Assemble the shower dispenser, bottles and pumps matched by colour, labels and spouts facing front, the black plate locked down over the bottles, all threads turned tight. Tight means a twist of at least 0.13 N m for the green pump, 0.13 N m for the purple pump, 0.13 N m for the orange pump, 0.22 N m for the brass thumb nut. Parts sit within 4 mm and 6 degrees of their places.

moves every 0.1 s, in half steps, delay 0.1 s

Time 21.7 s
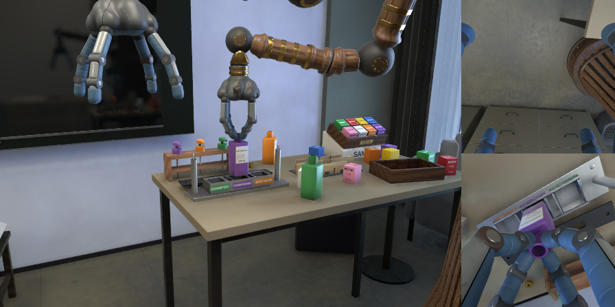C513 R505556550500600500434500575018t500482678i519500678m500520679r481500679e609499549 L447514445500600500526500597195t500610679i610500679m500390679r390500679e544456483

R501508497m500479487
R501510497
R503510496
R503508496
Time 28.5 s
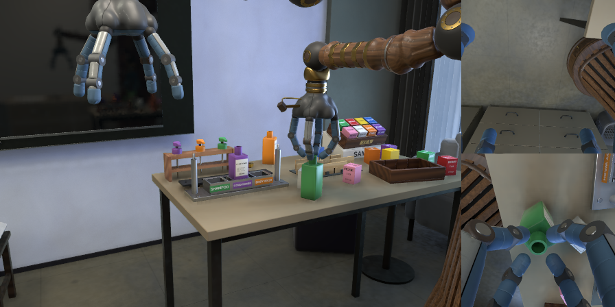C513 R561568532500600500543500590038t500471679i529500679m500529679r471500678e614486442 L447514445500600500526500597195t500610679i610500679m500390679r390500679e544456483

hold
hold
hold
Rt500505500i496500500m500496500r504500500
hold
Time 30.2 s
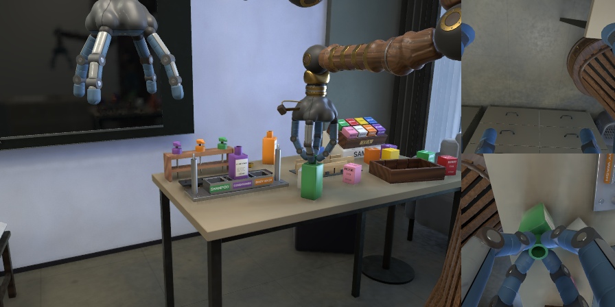C513 R561570532500600500543500590018t500482679i519500678m500520679r480500678e614487443 L447514445500600500526500597195t500610679i610500679m500390679r390500679e544456483

R502458499
R500436500499500498500
R500418500
R503404501e487498500
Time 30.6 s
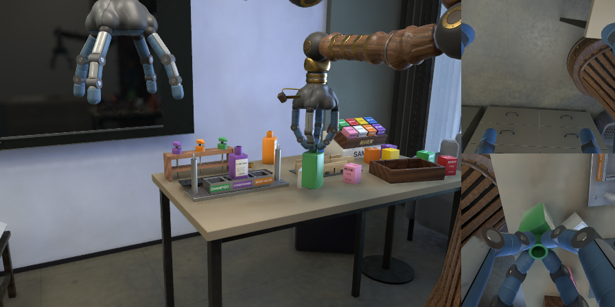C513 R561559532500600500543500590018t500482679i519500678m500520679r480500678e614486442 L447514445500600500526500597195t500610679i610500679m500390679r390500679e544456483

R502398499e482500504
R502398499e480504509
R502412499e462494500
R502438499e448480489
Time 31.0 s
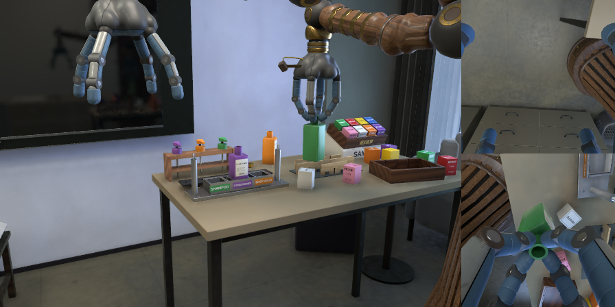C513 R561537532500600500543500590018t500482679i519500678m500520679r480500678e611485442 L447514445500600500526500597195t500610679i610500679m500390679r390500679e544456483

R502464499e455480488
Re476492496
R502496499
hold
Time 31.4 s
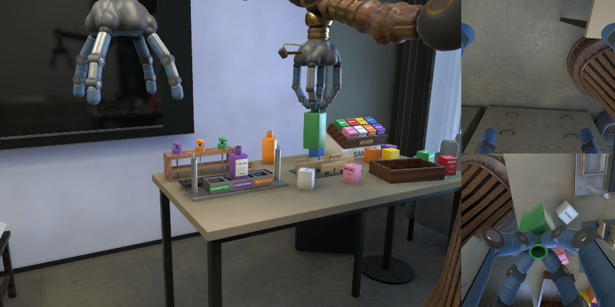C513 R561530532501600500543500590018t500482679i519500678m500520679r480500678e603482439 L447514445500600500526500597195t500610679i610500679m500390679r390500679e544456483

hold
hold
hold
R501502502
hold
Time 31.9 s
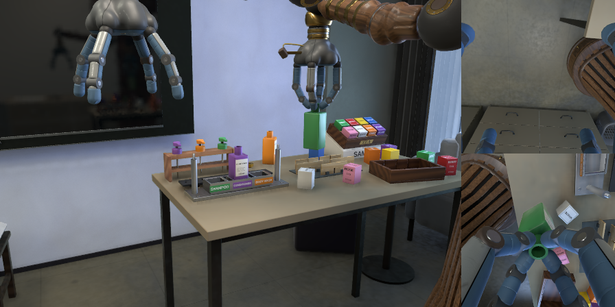C513 R561530532501600500543500590018t500482679i519500678m500520679r480500678e603482439 L447514445500600500526500597195t500610679i610500679m500390679r390500679e544456483

hold
hold
B500500503
B499499512
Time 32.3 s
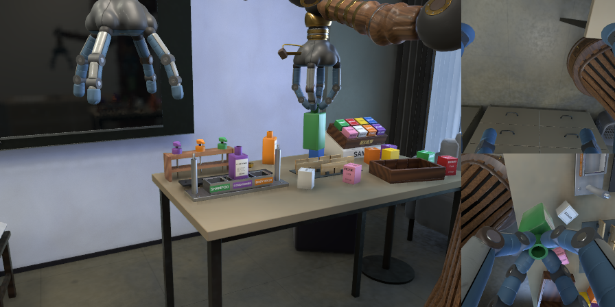C513 R561531532501600500543500590018t500482679i519500678m500520679r480500678e603482440 L447514445500600500526500597195t500610679i610500679m500390679r390500679e544456483

B497497526
B496494540
B495493552
B494492562
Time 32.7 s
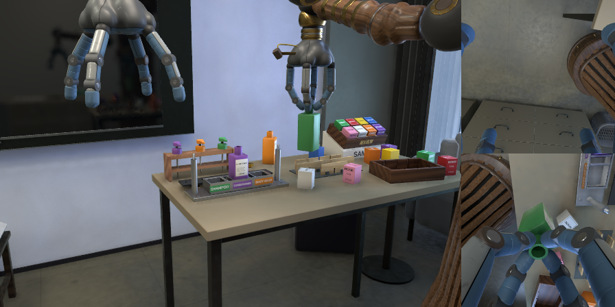C513 R555531527501600500534500594018t500482679i519500678m500520679r480500678e605482439 L450514430500600500517500599195t500610679i610500679m500390679r390500679e543456478

B494492568
B494491572
B493491572
B493491569
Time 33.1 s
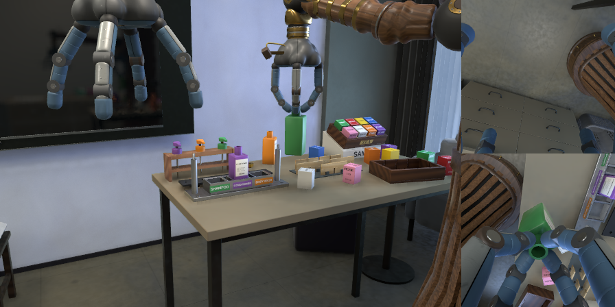C513 R543531514501600500514500599018t500482679i519500678m500520679r480500678e610482438 L460514396500600500496500600195t500610679i610500679m500390679r390500679e541456464

B494492562
B495493553
B496495542
B498497529
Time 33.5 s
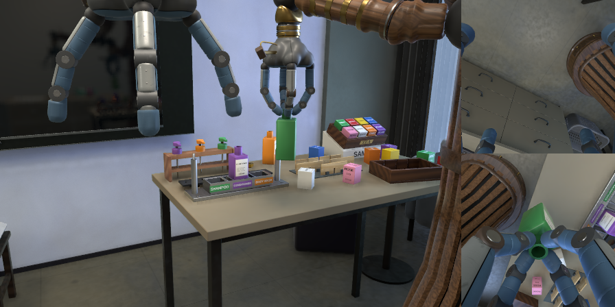C513 R535531500501600500496500600018t500482679i519500678m500520679r480500678e615482438 L475514370500600500478500598195t500610679i610500679m500390679r390500679e542456450

B499498514
hold
hold
hold
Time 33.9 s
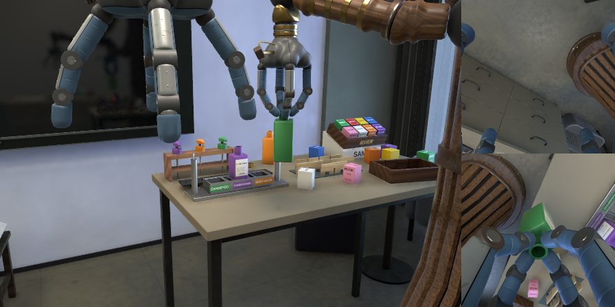C513 R534531498501600500492500600018t500482679i519500678m500520679r480500678e617482438 L479514365500600500475500597195t500610679i610500679m500390679r390500679e543456446

hold
hold
hold
hold
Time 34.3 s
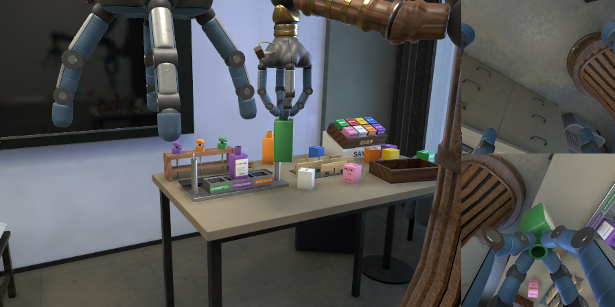C513 R534531498501600500492500600018t500482679i519500678m500520679r480500678e617482438 L479514365500600500475500597195t500610679i610500679m500390679r390500679e543456446

R492506506500486500500e483504501
R478516515500468500500e468506502
R464530526500446500500e454516515
R450540535498426501500e462546555
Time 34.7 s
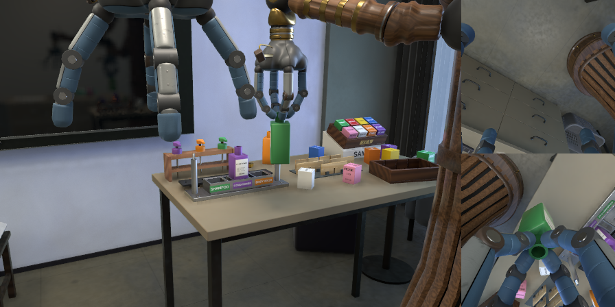C513 R529534501501600500469500595018t500482679i519500678m500520679r480500678e611484440 L479514365500600500475500597195t500610679i610500679m500390679r390500679e543456446

R445544537498418501500e474568594
R443542538499416503500e481570610
R445536539499416503500m499480489e479562616
R446530541498416501500e476554622
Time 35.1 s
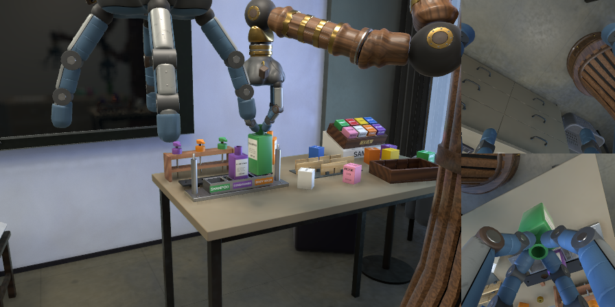C513 R518543508501600500424500565018t500482679i519500678m500520679r480500678e607495456 L479514365500600500475500597195t500610679i610500679m500390679r390500679e543456446

R447520543498418501500e472548628
R446514545499418503500e468540630
R447508547499416503500e467532633
R448504549498416501500e464520634
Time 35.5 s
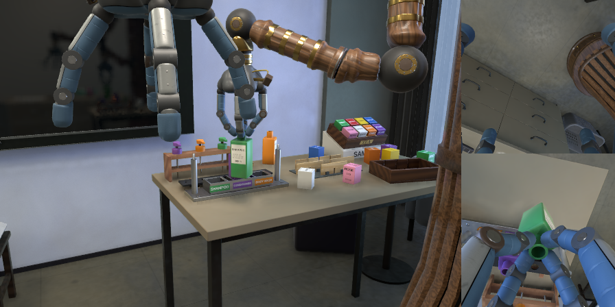C513 R506548517501600501400501507018t500482679i518500678m500520679r480500678e602505483 L479514365500600500475500597195t500610679i610500679m500390679r390500679e543456446

R450504548498416501500e462510635
R450504550498420501500
R455504550496434502500
R461506554497454504500
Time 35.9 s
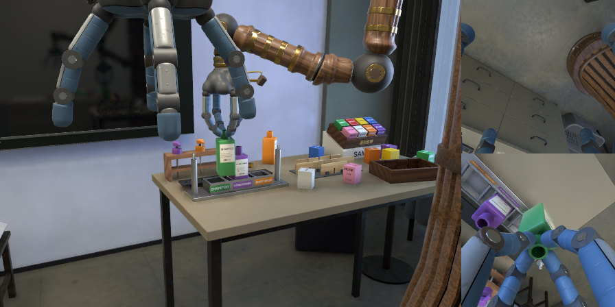C513 R494549529501600501414502449018t500482679i518500678m500520679r480500678e594508511 L479514366500600500475500597195t500610679i610500679m500390679r390500679e543456446

R470508554499476503500e476490575
R479512550e482490561
R490516536
R496518520
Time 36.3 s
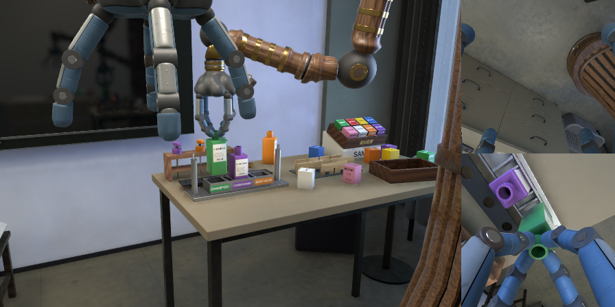C513 R488552540501600500423501436018t500482679i518500678m500520679r480500678e589506527 L479514366500600500475500597195t500610679i610500679m500390679r390500679e543456446

R501512506
hold
hold
hold
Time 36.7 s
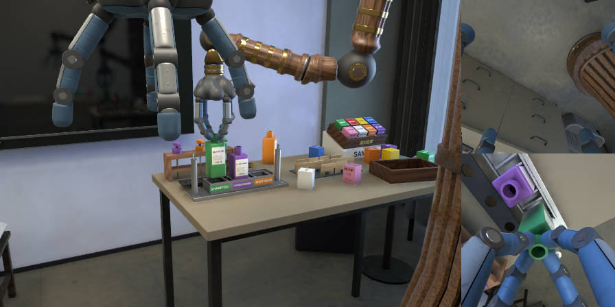C513 R487555542500600500423500436018t500482679i518500678m500520679r480500678e589506528 L479514365500600500475500597195t500610679i610500679m500390679r390500679e543456446

R502498499
hold
R504500498
R505504497500498500500
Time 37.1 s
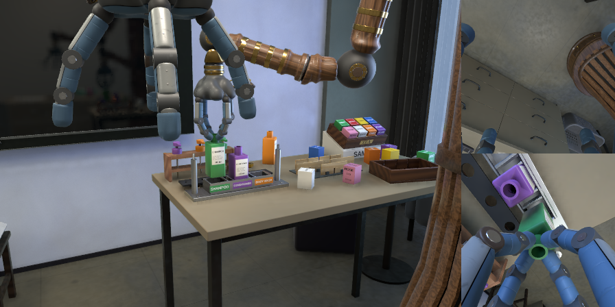C513 R487555542500600500423500436018t500482679i518500678m500520679r480500678e589506528 L479514366500600500475500597195t500610679i610500679m500390679r390500679e543456446

R505508496
R505508496
R504508498
R504510498
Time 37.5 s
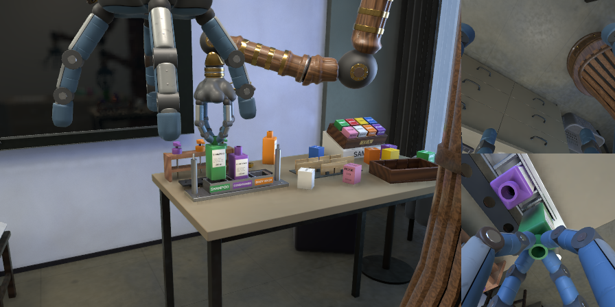C513 R487557542500600500424500435018t500482679i518500678m500520679r480500678e589506527 L479514365500600500475500597195t500610679i610500679m500390679r390500679e543456446

R504510498
R502508499
R502508499
R504508498
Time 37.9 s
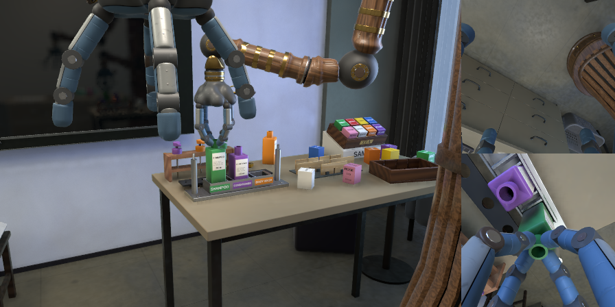C513 R487560542500600500424500436018t500482679i518500678m500520679r480500678e589506526 L479514366500600500475500597195t500610679i610500679m500390679r390500679e543456446

R504508498
R504508498
R504510498
R504510498
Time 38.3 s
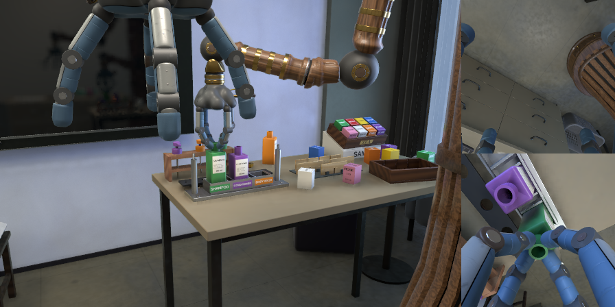C513 R488562542500600500424500435018t500482679i518500678m500520679r480500678e590506525 L479514366500600500475500597195t500610679i610500679m500390679r390500679e543456446

R503508496
R503508496
R502510499
R502510499
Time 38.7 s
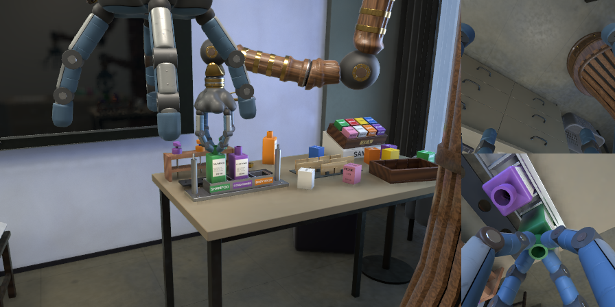C513 R488565542501600500424500435018t500482679i518500678m500520679r480500678e590506525 L479514366500600500475500597195t500610679i610500679m500390679r390500679e543456446

R504508498
R504506498
R504502498501500502500
hold
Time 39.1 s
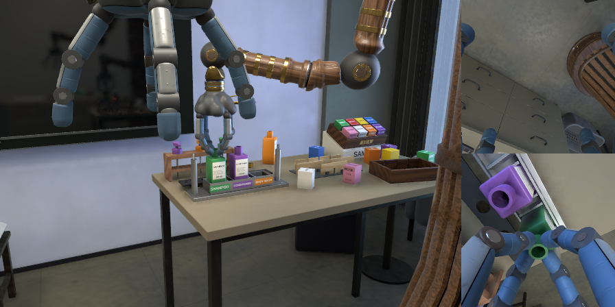C513 R487567542500600500424500435018t500482679i518500678m500520679r480500678e590506524 L479514366500600500475500597195t500610679i610500679m500390679r390500679e543456446

hold
hold
Rm501480489
hold
R503498496
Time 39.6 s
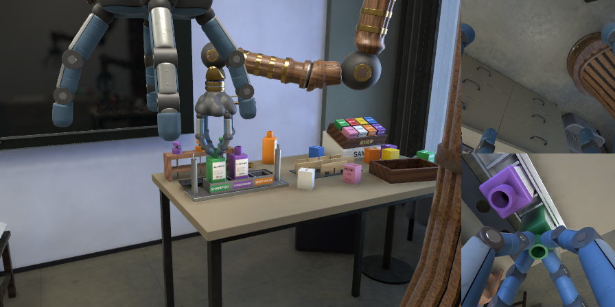C513 R488567542500600500424500435018t500482679i518500678m500520679r480500678e590506523 L479514366500600500475500597195t500610679i610500679m500390679r390500679e543456446

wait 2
Rm500481490r518501490
Rt500507497i491500495m500491496r509500496
Rt500499500i500500501m500499500r500499500
Ri501500500m500501500r499500500
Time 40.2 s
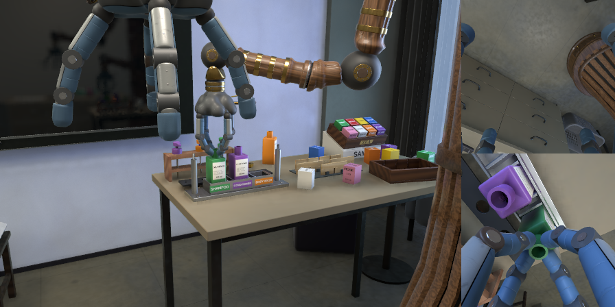C513 R488567542500600500424500435019t500482679i519500678m500521679r480500678e590506523 L479514366500600500475500597195t500610679i610500679m500390679r390500679e543456446

Rt500498500i501500500m500501500r499500500
Rt500498499i502500499m500502499r498500499
Rt500497499i503500499m500503499r497500499
Rt500492500i508500500m500508500r492500500
Rm500506500
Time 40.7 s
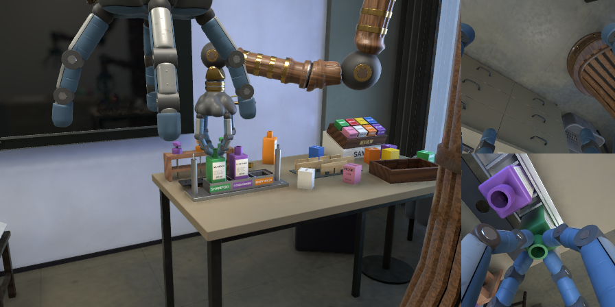C513 R488567542500600500424500435029t500476678i523500678m500525678r475500678e590507523 L479514366500600500475500597195t500610679i610500679m500390679r390500679e543456446

Rr496500501
Rm500501500
hold
hold
R504484498
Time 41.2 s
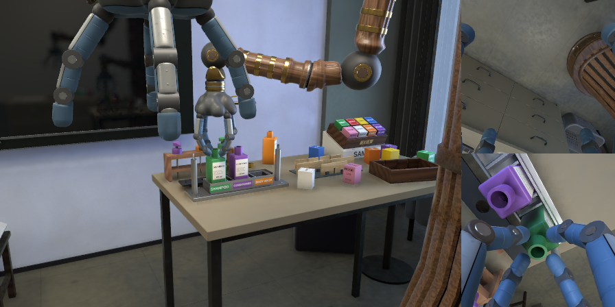C513 R488567542500600500424500435038t500471679i529500679m500529678r471500679e590507523 L479514366500600500475500597195t500610679i610500679m500390679r390500679e543456446

R504470498
R504454498
R504446498
R502450499
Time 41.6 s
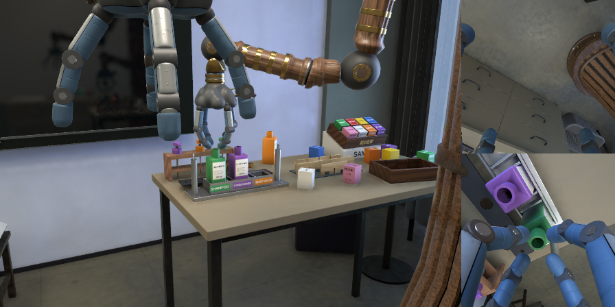C513 R488559542500600500424500435038t500471679i529500679m500529678r471500679e590506524 L479514366500600500475500597195t500610679i610500679m500390679r390500679e543456446

R502464499e490494531
R504482498
hold
R503498496
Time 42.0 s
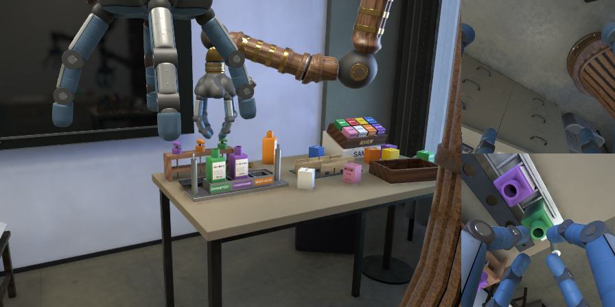C513 R488553542500600500424500435038t500471679i529500679m500529678r471500679e589506527 L479514366500600500475500597195t500610679i610500679m500390679r390500679e543456446

hold
hold
Re497496521
R502498499e499492536
Re499490545
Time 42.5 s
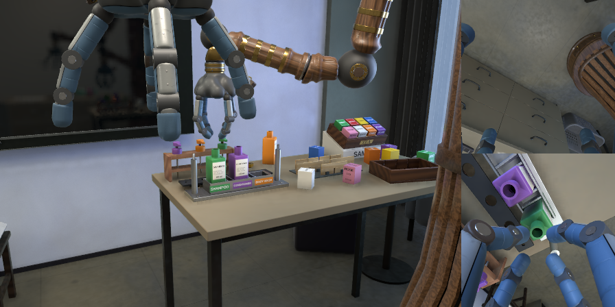C513 R487553541500600500424500435038t500471679i529500679m500529678r471500679e589506529 L479514365500600500475500597195t500610679i610500679m500390679r390500679e543456446

Re499490549
Re501488553
Re500484555
Re497482559
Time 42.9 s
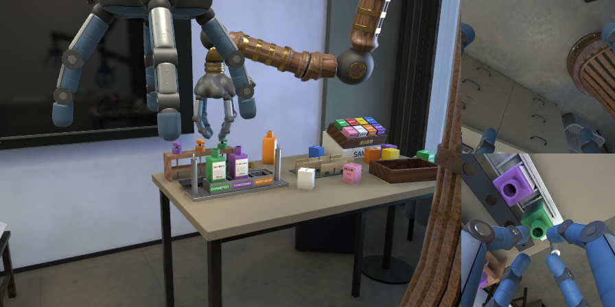C513 R487553542500600501424500435038t500471679i529500679m500529678r471500679e590504537 L479513366500600500475500597195t500610679i610500679m500390679r390500679e543456446

Re496480562
Re495476564
Re492472563
Re491472562
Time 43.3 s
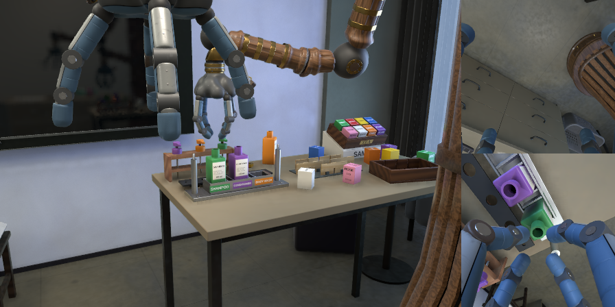C513 R487553542500600501424500435038t500471679i529500679m500529678r471500679e591500550 L479513366500600500475500597195t500610679i610500679m500390679r390500679e543456446

Re490470562
Re487466561
Re484462560
Re482460559
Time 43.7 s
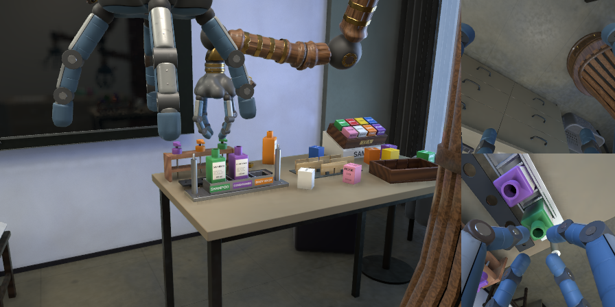C513 R488553542500600501424500436038t500471679i529500679m500529678r471500679e589491567 L479513366500600500475500597195t500610679i610500679m500390679r390500679e543456446

Re481460558
Re477458555
Re476454553
Re475452551
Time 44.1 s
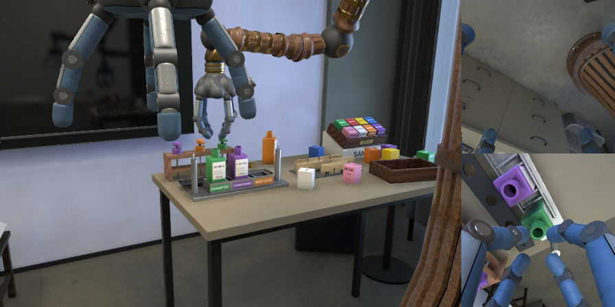C513 R488553542500600501424500436038t500471679i529500679m500529678r471500679e586484576 L479514366500600500475500597195t500610679i610500679m500390679r390500679e543456446

Re472450549
Re477462535
hold
hold
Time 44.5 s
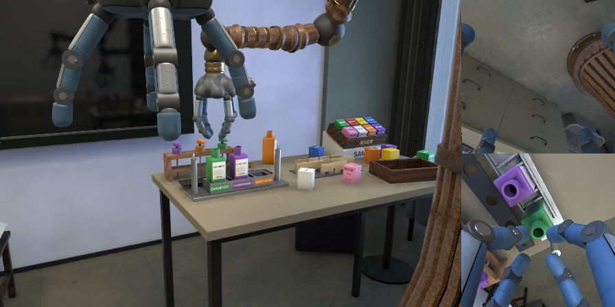C513 R487553542500600501424500435038t500471679i529500679m500529678r471500679e582474587 L479514366500600500475500597195t500610679i610500679m500390679r390500679e543456446

hold
B502501495
B506504484
B512508470
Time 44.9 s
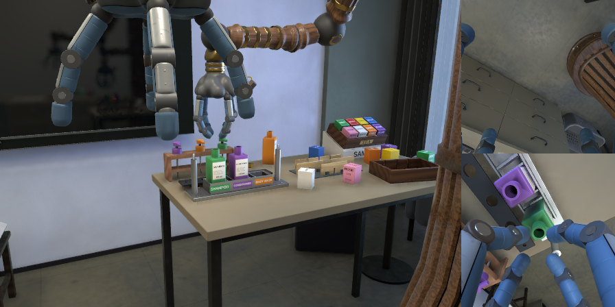C513 R488553543500600500423500436038t500471679i529500679m500529678r471500679e582474587 L477513367500600500476500597195t500610679i610500679m500390679r390500679e543456446

R501500497 B517512458
B521514447
B525516438
B528517432
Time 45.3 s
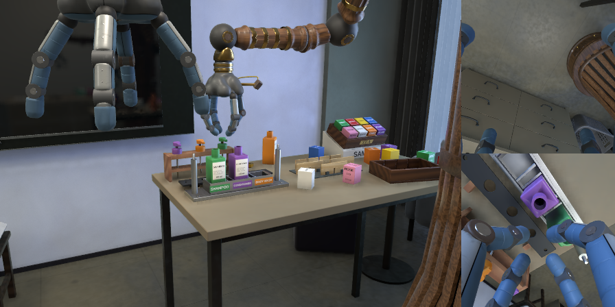C513 R495553556500600500415500448038t500471679i529500679m500529678r471500679e592475586 L459514383500600500489500599195t500610679i610500679m500390679r390500679e536456452

B529518428
B530518426
B529518426
B528517430
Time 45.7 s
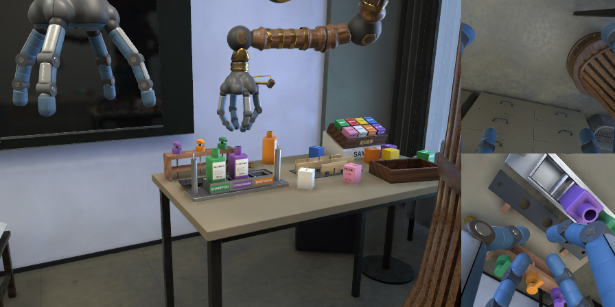C513 R509553574500600500405500468038t500471679i529500679m500529678r471500679e610475583 L436514414500600500511500599195t500610679i610500679m500390679r390500679e527456464

B525516437
B522514445
B517511455
B512508468
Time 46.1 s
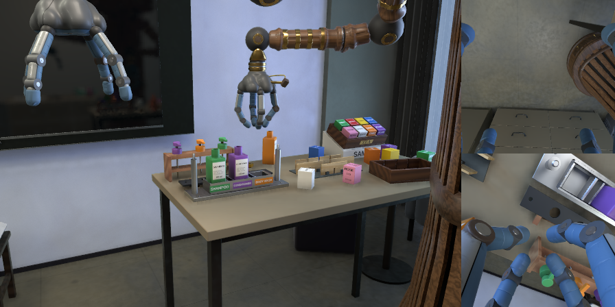C513 R524553588500600500401500487038t500471679i529500679m500529678r471500679e628475575 L422514445500600500531500595195t500610679i610500679m500390679r390500679e520456478

B507505481
hold
hold
hold
